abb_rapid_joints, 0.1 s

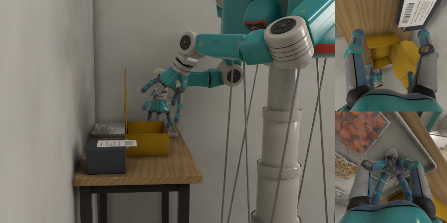R joints -16 9 14 105 13 -90 -79, 242 -429 19, 3 -2 -100, 44 90 0, 36, tips 0 -22 123, 22 0 124, 0 28 124, -16 0 125. L joints 52 15 -69 91 43 -60 -72, 416 -86 184, 25 -48 -84, 90 44 1, 126, tips 0 73 123, 73 0 123, 0 -73 123, -73 0 123. Torso joints 592. Base. Camera 976 972 368, -48 -86 -17, -88 48 1
T_ROB_R: MoveAbsJ [-15.5,9.5,14.5,104.9,12.7,-90.4,-79.5], vmax, fine, tool0;
T_ROB_R: g_MoveTo 36.4;
T_ROB_R: Set_thumb [0.0,-21.7,123.4];
T_ROB_R: Set_index [21.8,0.0,123.7];
T_ROB_R: Set_middle [0.0,28.1,123.5];
T_ROB_R: Set_ring [-15.7,0.0,124.6];
T_ROB_L: MoveAbsJ [52.1,14.9,-68.6,91.1,42.5,-60.5,-71.9], vmax, fine, tool0;
T_ROB_L: g_MoveTo 126.1;
T_ROB_L: Set_thumb [0.0,72.7,123.1];
T_ROB_L: Set_index [72.8,0.0,123.1];
T_ROB_L: Set_middle [0.0,-72.8,123.1];
T_ROB_L: Set_ring [-72.8,0.0,123.1];
Set_torso [591.9];
Set_base [0.0,0.0,0.0];

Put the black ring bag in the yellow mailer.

T_ROB_R: MoveAbsJ [-15.6,9.4,14.4,104.6,12.5,-90.2,-79.5], vmax, fine, tool0;
T_ROB_R: g_MoveTo 33.4;
T_ROB_R: Set_thumb [0.0,-19.9,123.1];
T_ROB_R: Set_index [15.8,0.0,123.7];
T_ROB_R: Set_middle [0.0,26.6,123.0];
T_ROB_R: Set_ring [-7.7,0.0,123.6];
T_ROB_L: MoveAbsJ [52.1,14.8,-68.6,91.0,42.5,-60.5,-71.9], vmax, fine, tool0;
